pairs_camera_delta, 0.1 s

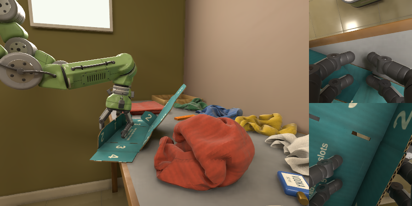R -152 113 685, -17 98 10, -94 -13 -32, 49, tips 19 -31 146, 18 34 147, -18 32 146, -18 -35 145. L -159 70 898, -6 97 -22, -6 21 98, 15, tips 18 16 146, 18 -16 146, -18 -17 147, -18 16 146. Base. Camera 241, 0 -99 -16

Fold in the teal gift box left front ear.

R: position x=-6 y=+12 z=+1 rotation rx=-0.6 ry=-0.9 rz=+1.9 grip=+1 thumb thumb_x=+0 thumb_y=-3 thumb_z=+1 index index_x=+0 index_y=-2 index_z=+0 middle middle_x=+0 middle_y=-1 middle_z=+0 ring ring_x=+0 ring_y=+2 ring_z=+2 | L: position x=+8 y=+4 z=-7 rotation rx=-0.9 ry=-0.1 rz=+0.2 grip=+1 thumb thumb_x=+0 thumb_y=+0 thumb_z=+0 middle middle_x=+0 middle_y=-3 middle_z=+2 ring ring_x=+0 ring_y=+0 ring_z=+0 | base forward=+0 left=+0 turn_left=+0.0
